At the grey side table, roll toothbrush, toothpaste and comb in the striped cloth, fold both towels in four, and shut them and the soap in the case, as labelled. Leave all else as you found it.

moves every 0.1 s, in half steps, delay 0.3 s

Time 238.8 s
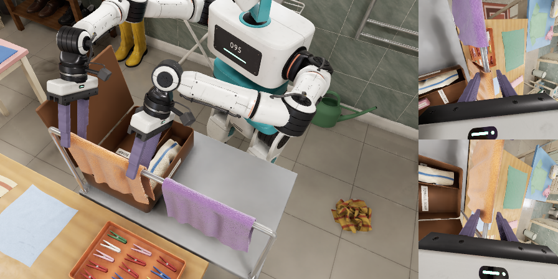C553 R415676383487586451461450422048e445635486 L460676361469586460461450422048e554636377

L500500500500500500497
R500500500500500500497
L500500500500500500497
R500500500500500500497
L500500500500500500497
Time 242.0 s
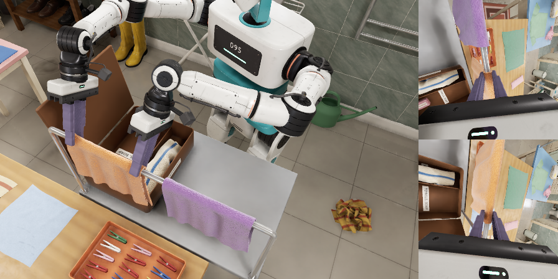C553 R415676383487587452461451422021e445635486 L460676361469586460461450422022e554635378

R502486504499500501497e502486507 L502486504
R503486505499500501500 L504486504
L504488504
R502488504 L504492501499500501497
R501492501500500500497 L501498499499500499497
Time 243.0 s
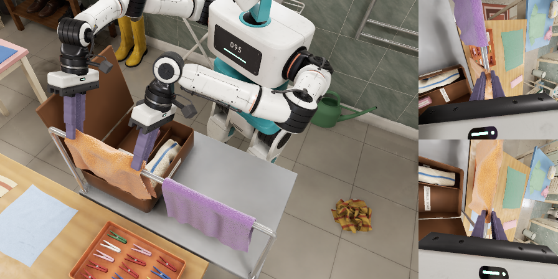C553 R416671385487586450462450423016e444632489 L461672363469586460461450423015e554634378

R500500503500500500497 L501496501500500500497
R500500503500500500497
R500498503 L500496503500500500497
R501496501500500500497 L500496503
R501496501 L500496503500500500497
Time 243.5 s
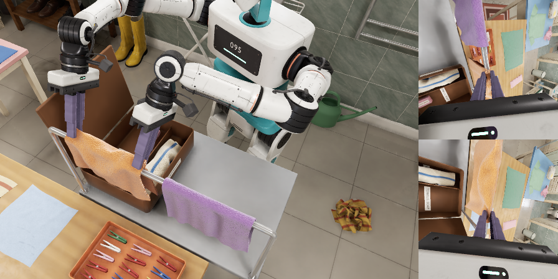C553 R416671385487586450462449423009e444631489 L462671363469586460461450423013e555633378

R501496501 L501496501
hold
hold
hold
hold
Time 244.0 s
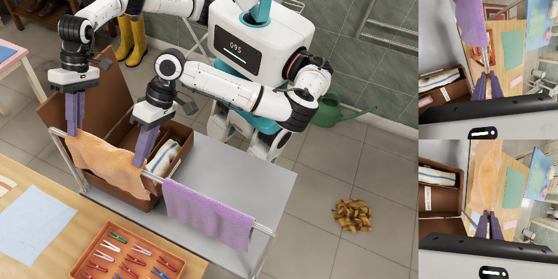C553 R416670386487586450462449423007e444631490 L462670363469586460461450423013e555633378

hold
hold
hold
hold
hold
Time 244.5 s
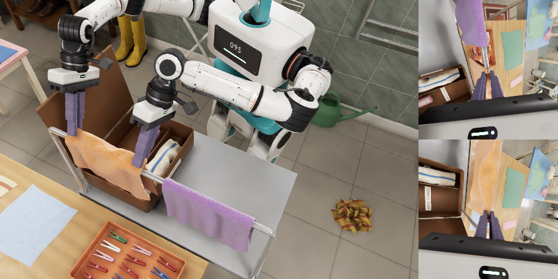C553 R416670386487586450462449423007e444631490 L462670363469586460461450423013e555633378

hold
hold
hold
R500496503 L501496501500500500494
R500494506 L503492503500500500494
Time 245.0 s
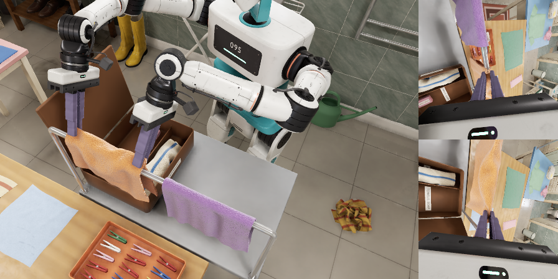C553 R416670386487586450462449423007e444631490 L462670363469586460461450423013e555633378

R500492506 L504490504500500500494
R502492504 L504492504
R500494503 L503496503
hold
hold
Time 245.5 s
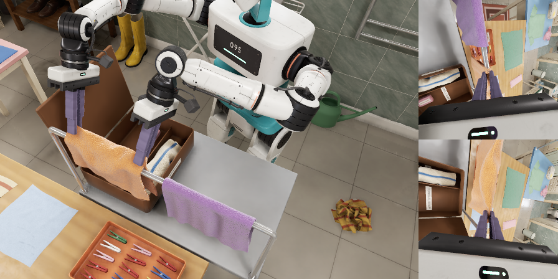C553 R417669387487586450462449423007e444630491 L463668364469586460461450423009e555632379

hold
hold
hold
hold
hold
hold
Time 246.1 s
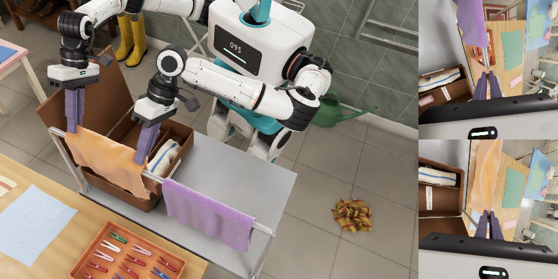C553 R416668387487586450462449423007e444630491 L463668364469586460461450422009e555632379

hold
R506480511503500500500 L506480511
R511460523 L513460522501500499500
R513448530501500499500 L516448527
R512450532501500499500 L517450529501500499500
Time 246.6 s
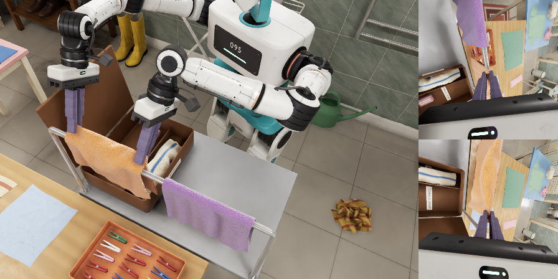C553 R417668387487586451461450423007e444629491 L463668364469586460461450422009e555631379

R516458536504500498500 L520458534504500498500
R524462543507500495500 L522462541507500498500
R525462547508500497500 L525464547507500495500
R524464548508500497500 L525464550507500495500
R524466548507498495500 L525464547507500495500e508468518
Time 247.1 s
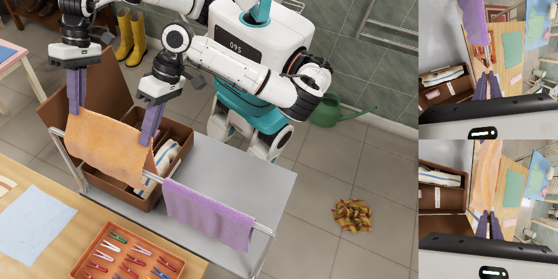C553 R420656396488587453461452421007e444623497 L468656373470588462461453421009e556625382

R525468547507498495500 L525468547507500495500e515458522
R530486548508500497500 L528484547508500497500e522464517
R534504549510500495500 L531504546510500495500e525476509
R532512548511500494500 L532514545510500495500e521488500
R532512545511500494500 L532514548510500495500
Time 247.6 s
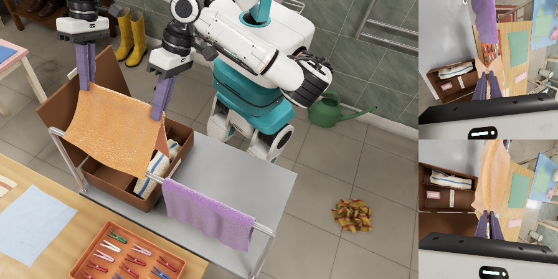C553 R427646409491591459460459418007e444617505 L475646386473591468459459418009e559616386

R534514546511500494500 L535512548511500494500
R532512545510500495500 L532512542510500495500e516492501
R519508527 L519508527505500497500
hold
R500502500
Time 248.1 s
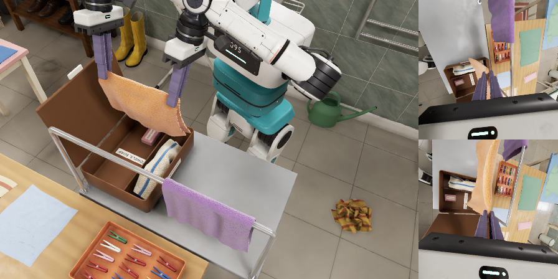C553 R437650422496594467458468415007e442617513 L484650398477594476458469415009e564614386

hold
hold
hold
hold
hold
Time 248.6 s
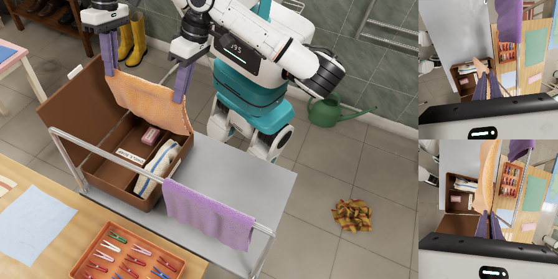C553 R438650424496595469458470415007e442617514 L486650401478595478457470415009e564613386

hold
hold
hold
hold
hold
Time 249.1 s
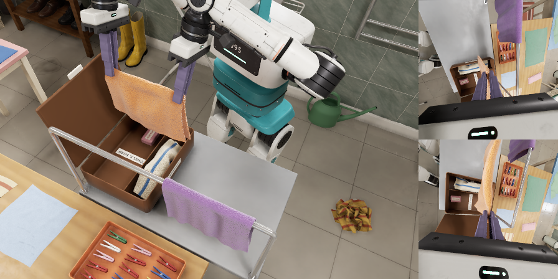C553 R438650424496595469458470414007e442617514 L486650401478595478457470415009e564613386

hold
hold
hold
hold
hold
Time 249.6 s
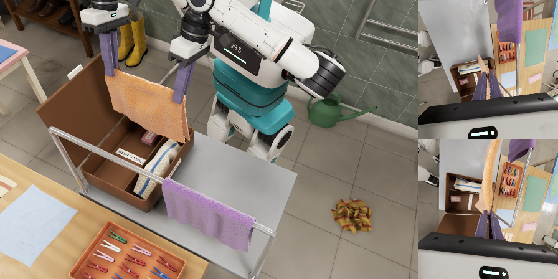C553 R438650424496595469458470414007e442617514 L486650401478595478457470415009e564613386

hold
hold
hold
hold
hold
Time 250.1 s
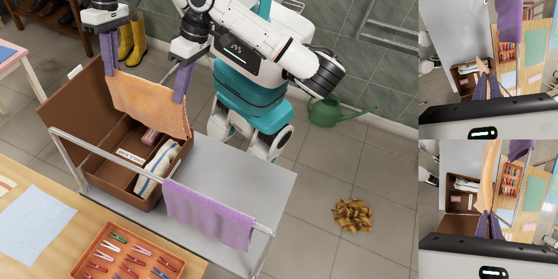C553 R438650424496595469458470414007e442617514 L486650401478595478457470415009e564613386

hold
hold
hold
hold
hold
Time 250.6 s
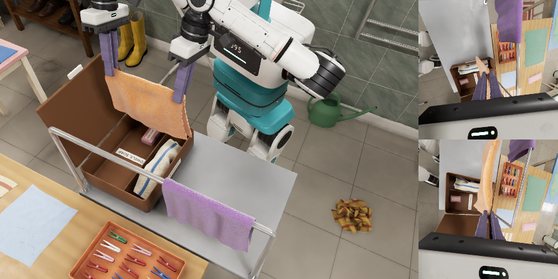C553 R438650424496595469458470414007e442617514 L486650401478595478457470415009e564613386

hold
hold
hold
hold
hold
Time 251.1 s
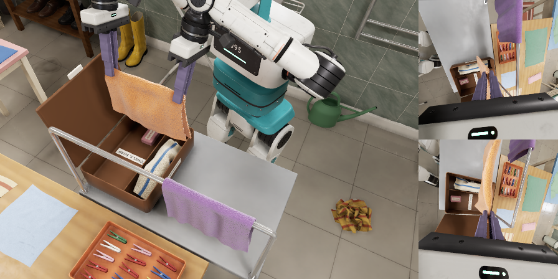C553 R438650424496595469458470414007e442617514 L486650401478595478457470415009e564613386

hold
hold
hold
hold
hold
